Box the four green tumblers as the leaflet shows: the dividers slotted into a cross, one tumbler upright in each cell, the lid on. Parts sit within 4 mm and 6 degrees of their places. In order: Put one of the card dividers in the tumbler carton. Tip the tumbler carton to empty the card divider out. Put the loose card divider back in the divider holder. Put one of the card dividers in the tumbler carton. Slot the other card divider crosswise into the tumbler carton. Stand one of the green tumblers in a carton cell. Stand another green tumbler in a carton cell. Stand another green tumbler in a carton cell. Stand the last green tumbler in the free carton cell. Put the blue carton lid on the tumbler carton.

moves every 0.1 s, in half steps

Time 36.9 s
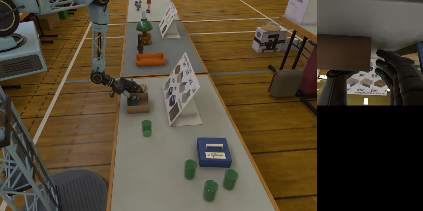C538 R464712548582557506492500600031t500471676i530526679m500526678r470526678e424557547

hold
hold
Rt500503500i500497500m500498500r500497500
Rt500506500i500493500m500495500r500494500
hold
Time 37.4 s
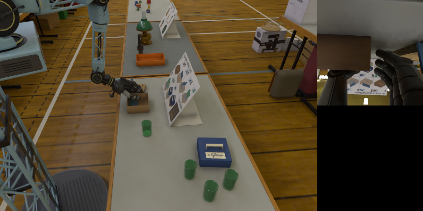C538 R464711548582557506492500600026t500475676i530522679m500524678r470523678e424557547

Rt500506500i500493499m500495500r500494500
Rt500506500i500493499m500495500r500494500
Rt500506500i500494500m500495500r500494500
Rt500506500i500495500m500495500r500494500
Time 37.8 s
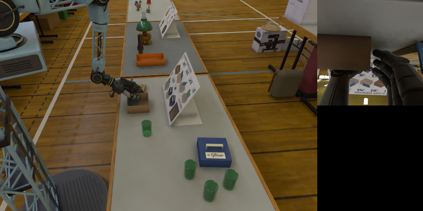C538 R464711548582557506492500600015t500480676i530515678m500519678r470517678e424557547

Rt500506500i500495500m500495500r500494500
Rt500506500i500494500m500495500r500494500
Rt500506500i500495500m500495500r500494500
Rt500506500i500496500m500495500r500495500
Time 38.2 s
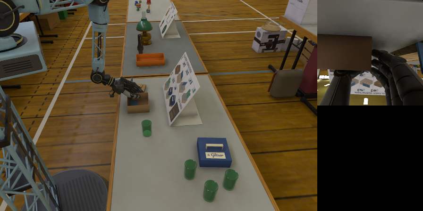C538 R464711548582557506492500600002t500487677i530510679m500512678r470510679e424557547

Rt500500499i500499500m500495500
Rt500502499i500498499m500499500r500498499
Rt500511495i500493497m500496498r500494497
Rt500520490i500489495m500493496r500491495
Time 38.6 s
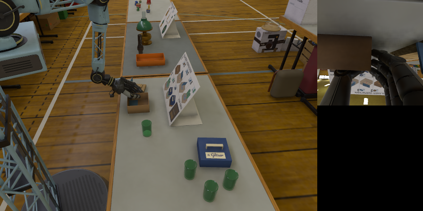C538 R464711548582557506492500600000t500487676i530509679m500510678r470508678e424557547

Rt500526487i500486494m500489495r500488495
Rt500524488r500488495
Rm500489495
hold
Rt500522488
hold
R500498498
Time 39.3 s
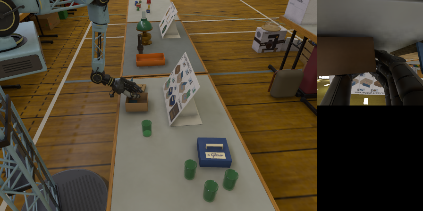C538 R464711548582557506492500600000t500489675i530508678m500510678r470507678e424557547

R500486498e509486496
R500468500
R502440500499500506500
R500416500500500512500t500520490i500491496r500491496
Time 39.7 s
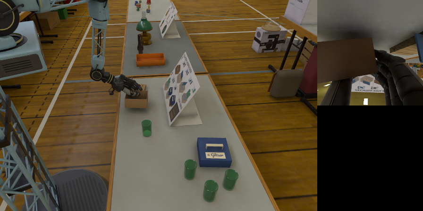C538 R464707548581558506492500600000t500489675i530507677m500510678r470506677e425550546

R501400496499500516500t500517492i500493497m500491496r500493497
R499398486499500518500t500520490i500491496m500489495r500491496e529368463
R492416458498502520500t500522488i500490495m500488494r500490495e537386452
R483442426498502522500e542412447
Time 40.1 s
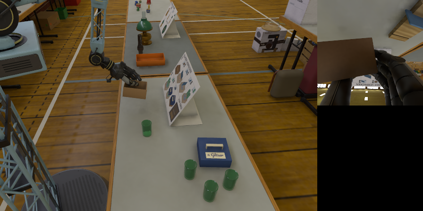C538 R463685544573568506492500600000t500489675i530507677m500510678r470506677e432523539

R478470402496500520500e544444451
R475488394497500518500i500490496r500490496e547468454
R476498392499500518500e552484451
R476500390499500518500e557490446
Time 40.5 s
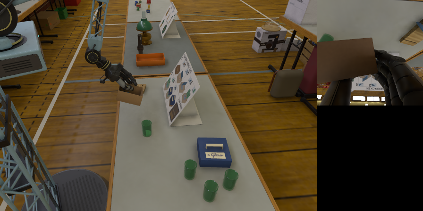C538 R457681523562578505492500600000t500490675i530507677m500510678r470506677e442515528

R478500388499502518500e560490442
R482498389499502518500e563492435
R488498388497500518500e565494425
R493500387496500520500t500521489r500491496
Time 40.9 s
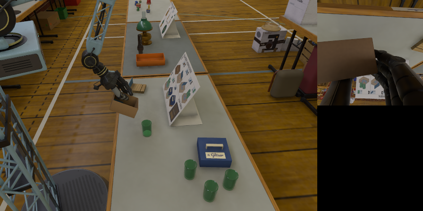C538 R453681499552585504492500600000t500490675i530507677m500510678r470506677e455514515

R499500388498500520500
R501498388499500518500t500522489m500487494r500490496
R507498387499500518500e562488387
R511500388499500518500t500520490i500491496m500488494r500491496e557484378
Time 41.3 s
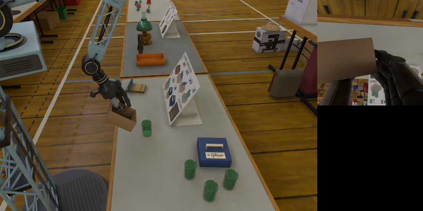C538 R453681475540592503492500600000t500490675i530507677m500510678r470506677e468512494

R515500387499500518500t500522489i500490496m500487494r500490496e548480377
R515500389499500518500e537476377
R514508395499500518500e532484382
R512522403499500518500e528500391
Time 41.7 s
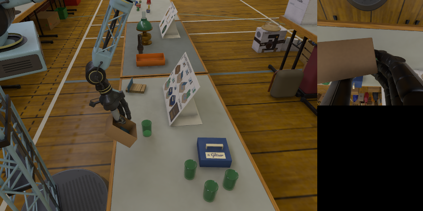C538 R455682452528596503492500600000t500490675i530507677m500510678r470506678e477509468

R508534422497500516500e524516415
R504540444497500514500e519526441
R502532466498502510500e512522468
R499522482e508520481
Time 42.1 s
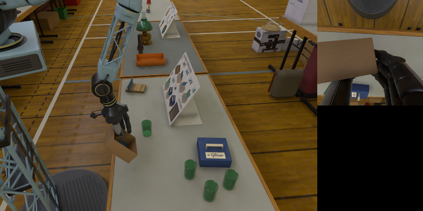C538 R456689439519598502492500600000t500490675i530507677m500510678r470506678e482513453

R499512494500500502500e504512491
hold
hold
hold
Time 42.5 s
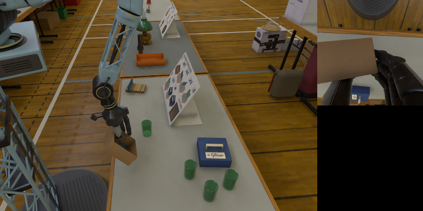C538 R456691438517598502492500600000t500490675i530507677m500510678r470506678e482515452

hold
R504500501499500504500
R508502501498500510500
R514506501498500520500
